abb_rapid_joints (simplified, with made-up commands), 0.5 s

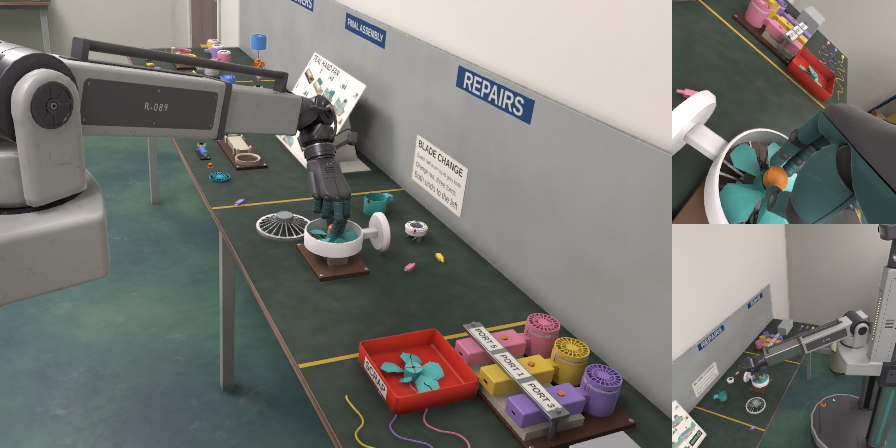R joints -18 75 199 -30 -96 127, 660 91 86, 1 0 -100, -28 -96 0, 17, tips 14 31 122, 24 62 122, 6 62 123, -8 28 64, -17 31 56. Torso joints 698. Base. Camera -156 -884 712, 58 69 -44, 78 -62 7
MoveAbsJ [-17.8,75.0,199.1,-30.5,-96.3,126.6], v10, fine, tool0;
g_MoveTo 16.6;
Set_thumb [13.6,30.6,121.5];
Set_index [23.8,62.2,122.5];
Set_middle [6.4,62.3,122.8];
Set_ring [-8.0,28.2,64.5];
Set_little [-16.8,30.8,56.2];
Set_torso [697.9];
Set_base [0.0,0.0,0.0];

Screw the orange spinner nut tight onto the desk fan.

MoveAbsJ [-13.2,76.2,255.8,-12.8,-111.2,159.4], v500, fine, tool0;
g_MoveTo 2.0;
Set_thumb [16.4,42.3,117.7];
Set_index [22.6,56.0,120.9];
Set_middle [5.9,55.1,119.8];
Set_ring [-8.2,28.4,63.4];
Set_little [-16.4,30.7,57.7];
Set_base [-0.1,0.1,0.0];
